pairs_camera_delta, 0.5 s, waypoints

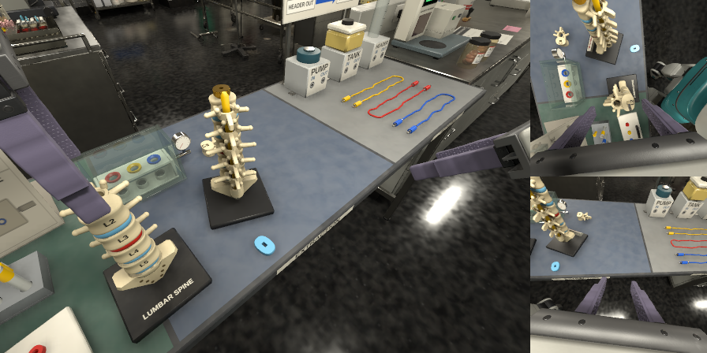R 274 -19 388, -29 18 94, 87 -35 34, 56. L -207 -1 263, 2 68 73, 66 54 -52, 106. Base. Head 5 46. Camera 442, 0 -69 -72

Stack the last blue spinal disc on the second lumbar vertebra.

R: position x=-125 y=+39 z=-11 rotation rx=-1.9 ry=-5.9 rz=-8.1 | L: position x=+12 y=-31 z=-32 rotation rx=+10.8 ry=+9.5 rz=-9.1
